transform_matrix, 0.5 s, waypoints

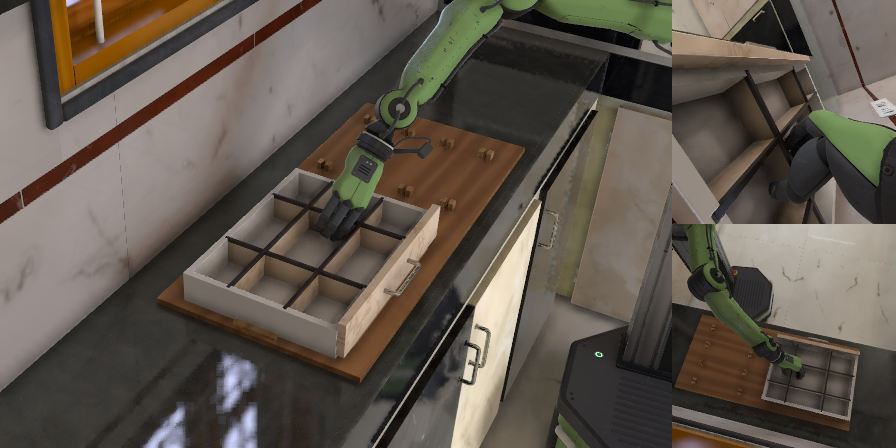R 470 -681 46, 3 -43 -90, 99 11 -2, 36, tips 15 21 124, 21 72 125, 4 72 126, -12 72 121. Base. Camera 1792 -258 1017, -78 -25 -57, -34 94 5
matrix: -0.107 0.994 0.034 0.470 0.898 0.111 -0.426 -0.681 -0.427 -0.015 -0.904 0.046; gripper: 0.036; thumb: 0.015 0.021 0.124; index: 0.021 0.072 0.125; middle: 0.004 0.072 0.126; ring: -0.012 0.072 0.121
base: 0.000 0.000 0.000

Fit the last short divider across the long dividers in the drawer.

matrix: -0.107 0.994 0.034 0.470 0.898 0.112 -0.426 -0.681 -0.427 -0.015 -0.904 0.096; ring: -0.012 0.073 0.121
